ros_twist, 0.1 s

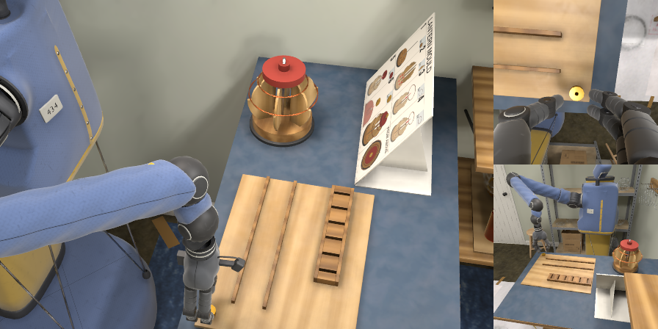R 631 -360 62, 0 2 -100, 6 -100 -2, 43, tips 0 -33 177, 15 32 178, -15 32 178. Base. Camera 962 -1166 1353, -20 67 -71, 96 27 -1

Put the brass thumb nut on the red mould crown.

twist: {linear: {x: 0.000, y: 0.002, z: -0.009}, angular: {x: 0.00, y: 0.00, z: 0.00}}
gripper: {position: 0.042}
thumb: {thumb_x: 0.000, thumb_y: 0.000, thumb_z: 0.000}
index: {index_x: 0.000, index_y: 0.000, index_z: 0.000}
middle: {middle_x: 0.000, middle_y: 0.000, middle_z: 0.000}
cmd_vel: {linear: {x: 0.000, y: 0.000}, angular: {z: 0.00}}
